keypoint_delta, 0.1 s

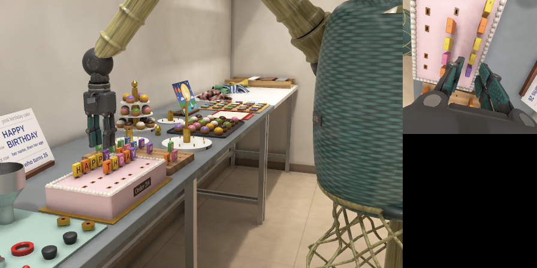R -297 306 1183, -1 100 0, -93 -1 36, 34. Base. Camera 447, 0 23 97, 100 0 0

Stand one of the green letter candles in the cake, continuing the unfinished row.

R483501554500501500500501501 B500500500
